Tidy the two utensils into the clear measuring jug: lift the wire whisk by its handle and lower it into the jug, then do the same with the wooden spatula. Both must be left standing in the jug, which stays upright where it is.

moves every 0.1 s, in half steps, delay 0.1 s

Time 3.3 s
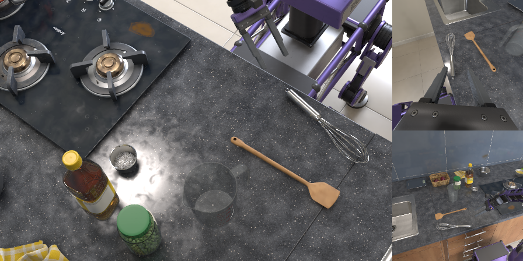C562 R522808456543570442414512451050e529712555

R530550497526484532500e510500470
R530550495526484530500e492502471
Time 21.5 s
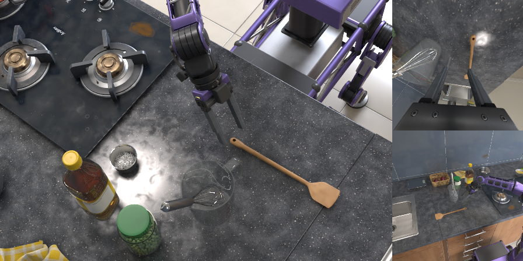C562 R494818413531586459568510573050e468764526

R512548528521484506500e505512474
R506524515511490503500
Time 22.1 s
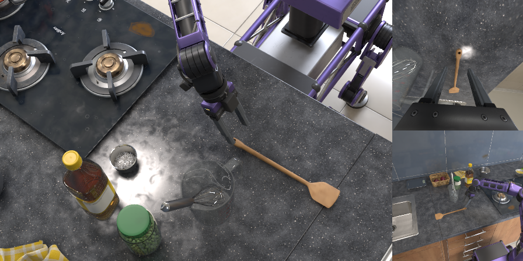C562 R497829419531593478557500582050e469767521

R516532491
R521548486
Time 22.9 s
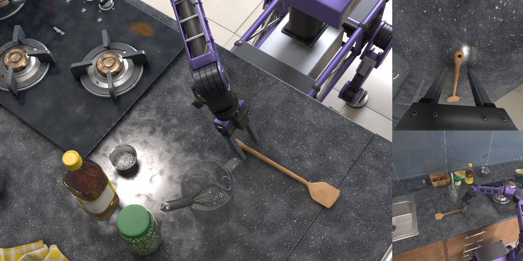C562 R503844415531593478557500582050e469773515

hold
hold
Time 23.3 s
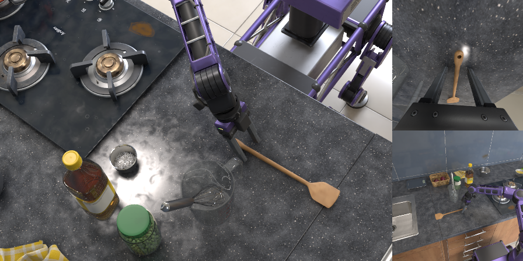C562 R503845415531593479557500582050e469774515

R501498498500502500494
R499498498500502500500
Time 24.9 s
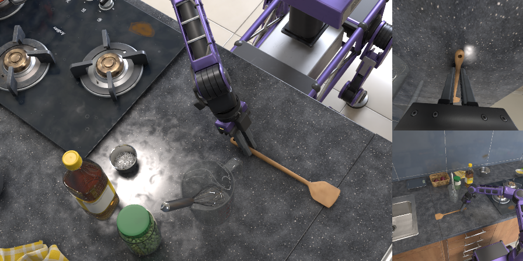C562 R504844415531592478558499581011e470773515

R504448491523524470500
R503436489527532465500
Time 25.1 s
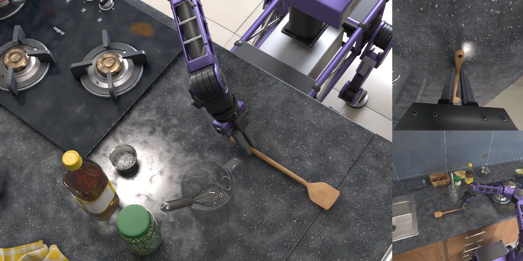C562 R504840414536591481562491578011e470773513

R502428487529536462500
R502424485530538460500
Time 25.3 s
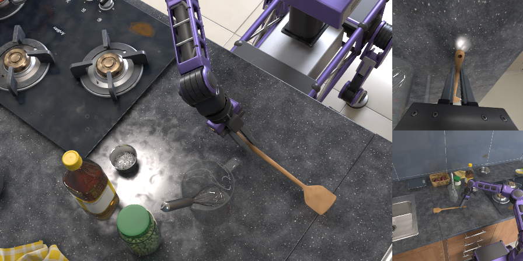C562 R504834413546588486569475568011e472774510

R499426484532540459500
R497424482532540459500
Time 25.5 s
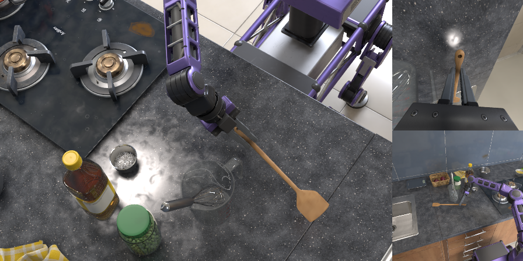C562 R504825411556582488573458554011e474774507

R499422482530540460500
R496422480530540460500
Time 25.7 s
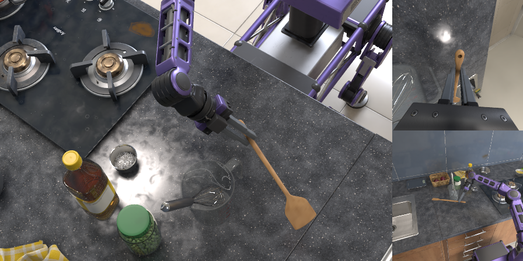C562 R504817409566575488573442537011e476775503

R494420479530542460500
R493422477527540459500
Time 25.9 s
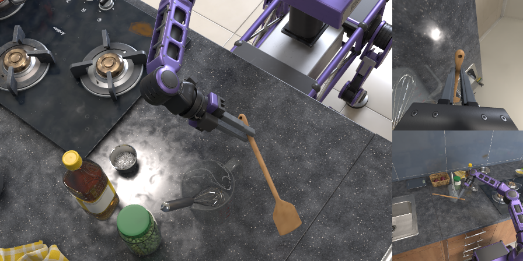C562 R503809407574566486567428518011e477776501

R489420478527540459500
R486420475527540459500
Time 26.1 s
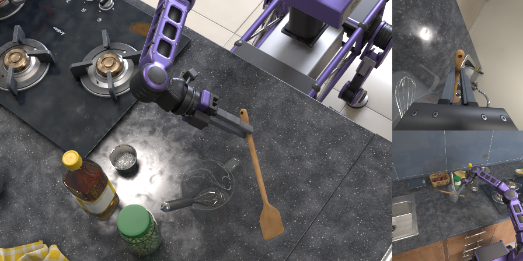C562 R502800404580556480558418500011e478776500

R486416473527540457500
R483418472528538454500
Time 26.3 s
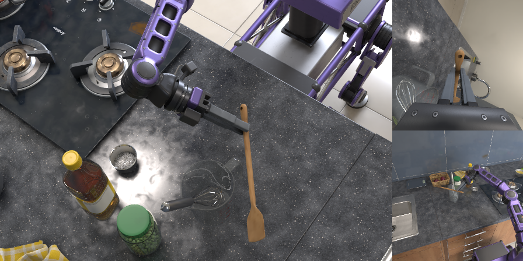C562 R501792402584547473544412483011e478776500

R479418471528538454500
R476418469528536454500
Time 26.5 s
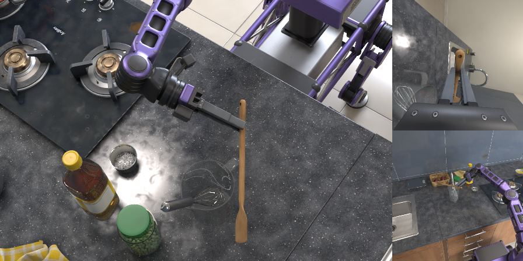C562 R499783399587536465525409468011e478775500

R474418468528536454500
R473424466528534454500
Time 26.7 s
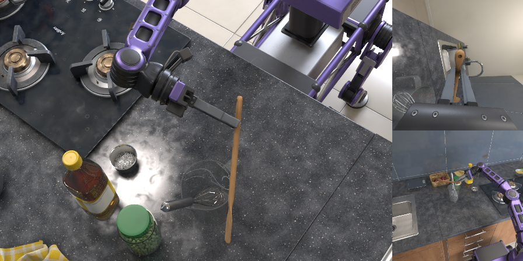C562 R497774395586526457505410456011e477775501

R472428469531534456500
R472434469533534455500
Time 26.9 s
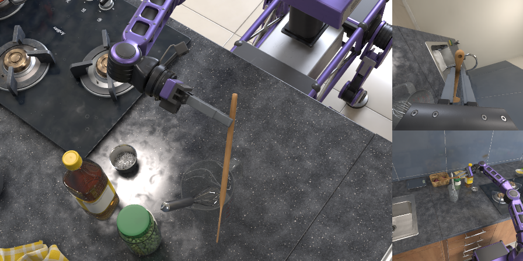C562 R494766392584517448484417447011e477773503

R471438471535534456500
R469446474536534458500
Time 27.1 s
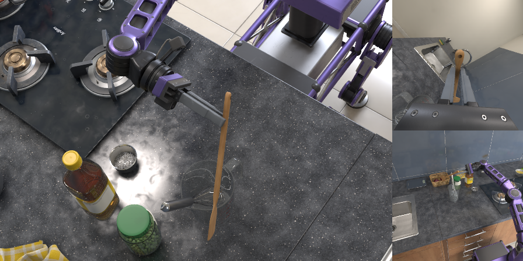C562 R491759388579511440465428440011e476771505

R474454474536534460500
R472460477537538462500
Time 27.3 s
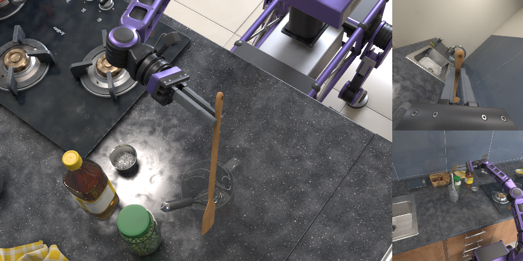C562 R488753385572508432447443437011e476768507

R475466478537538464500
R478472483537538468500
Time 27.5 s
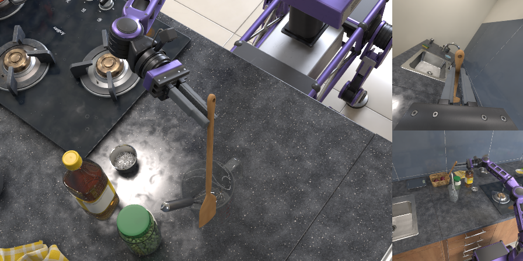C562 R485748382564509423431461439011e476763511

R481478485535536471500
R485482490530532474500
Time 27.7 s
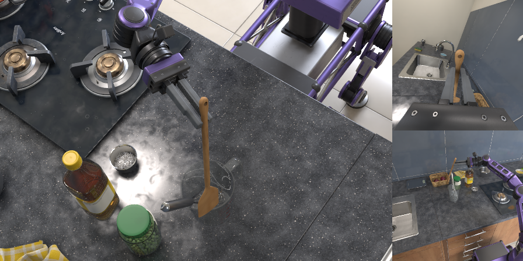C562 R482745380554513417419478445011e478757514

R487488491523526481500
R493492496516516489500
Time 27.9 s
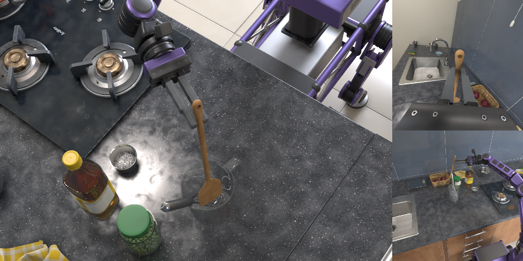C562 R480743379545518412412493453011e481751516

hold
R500500500502502499500
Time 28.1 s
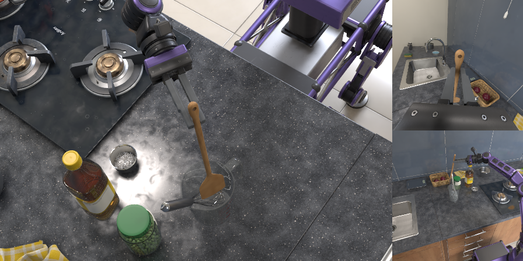C562 R479742379540522411409499459011e483747517

R500500500
hold
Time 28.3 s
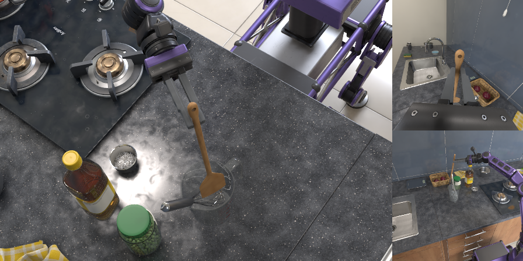C562 R479743379539523411408500460011e484747517

R499512498
R499534496502500501500
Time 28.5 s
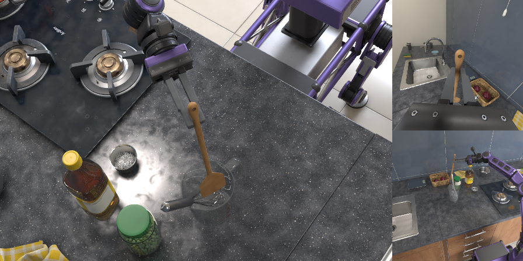C562 R479743379539523411408500460011e484747517

R499558490507500504500
R501578481512500505500
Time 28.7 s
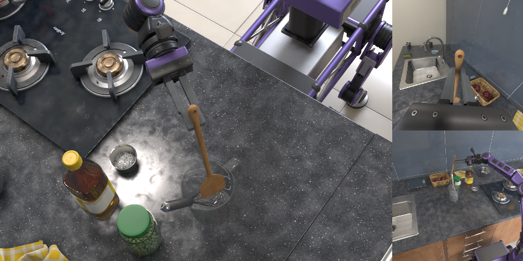C562 R479746378539524411408500460011e483747517

R505590474516500506500
R508592471517500508500
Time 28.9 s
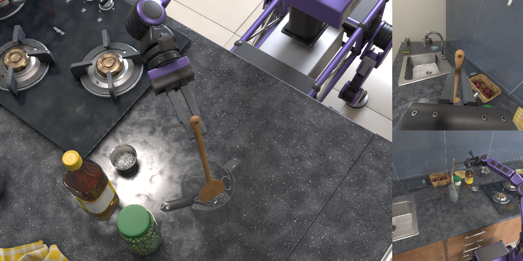C562 R479754377538528412408500460011e482749515

R512586471517500508500
R509578474514500506500
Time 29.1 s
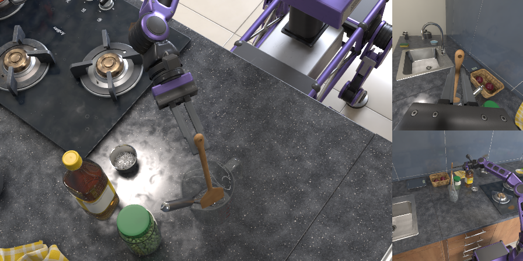C562 R480764373538535414408500460011e483751512

R506564479510500505500
R506552486507502504500
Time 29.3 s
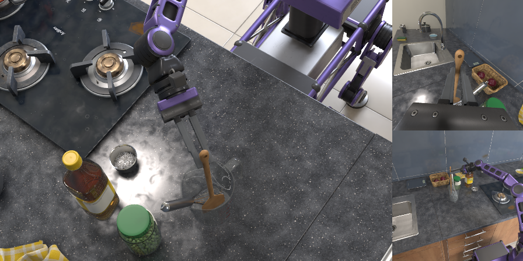C562 R481773371537540416409500459011e484753508

R505542490507502502500
R501532496
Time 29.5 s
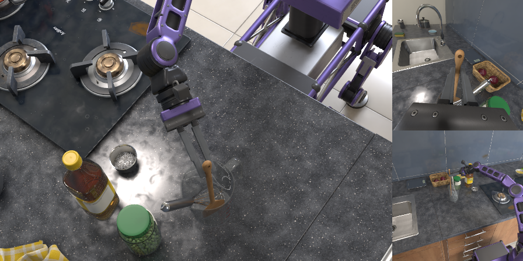C562 R482779369536543417408500460011e484755506

R499522498
hold
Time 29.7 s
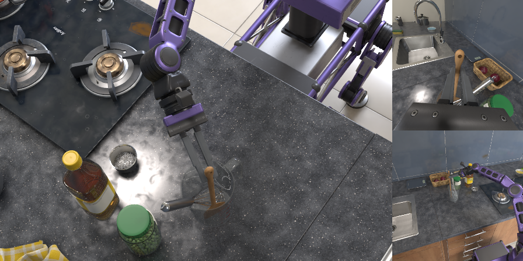C562 R482782368536545418408500460011e484755506

hold
hold
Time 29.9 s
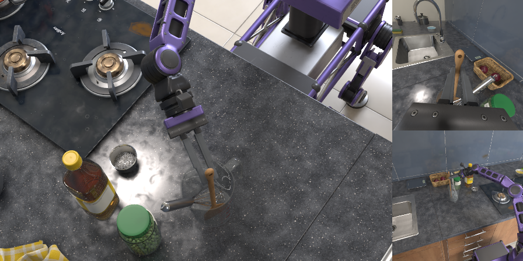C562 R483784368536545418408500460011e484756506

R500500500500500500540
R500500500500500500540
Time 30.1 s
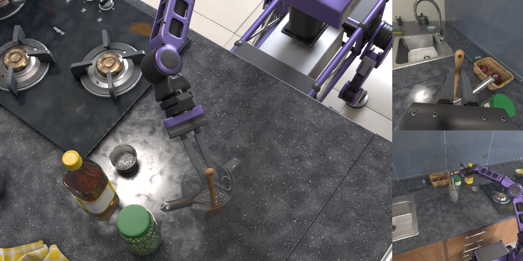C562 R482784368536545418408500460011e484756506

R500500500500498500540
R500500500500498500533
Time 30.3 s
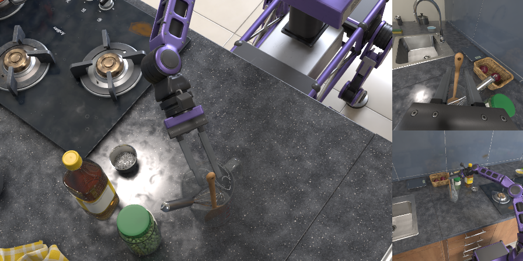C562 R482784368536545418408500460034e484756506

R500500500500500500500
hold
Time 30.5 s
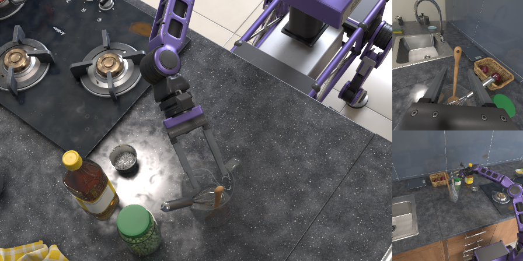C562 R482784368536545418409500460051e484756505

hold
hold
